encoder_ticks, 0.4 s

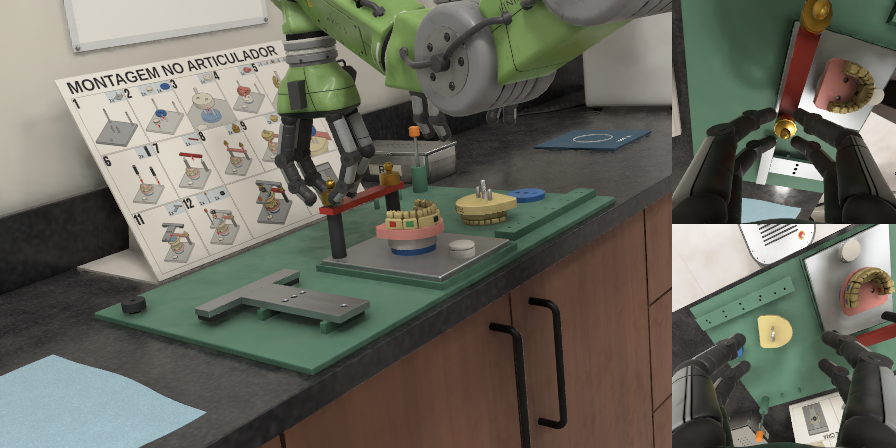R joints -11 -21 85 51 115 154 55, 475 -121 147, 0 0 -100, 33 94 0, 84, tips 18 -50 147, 18 50 147, -18 50 147, -18 -50 147. L joints -14 6 47 62 114 155 141, 533 87 105, -1 1 -100, -97 -24 1, 17, tips 19 17 147, 18 -17 147, -18 -17 146, -18 16 147. Torso joints 814. Base. Camera -194 808 327, 69 -68 -25, -72 -68 -13
1923,1813,3016,2624,3357,3798,2679,84,18,-50,147,18,50,147,-18,50,147,-18,-50,147,1890,2119,2581,2754,3340,3813,3656,17,19,17,147,18,-17,147,-18,-17,146,-18,16,147,814,0,0,2048

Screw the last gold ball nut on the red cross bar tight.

1923,1813,3020,2621,3355,3801,2677,84,18,-50,147,18,50,147,-18,50,147,-18,-50,147,1892,2144,2517,2815,3292,3870,3977,3,19,8,147,18,-9,147,-18,-9,146,-18,8,147,813,0,0,2048
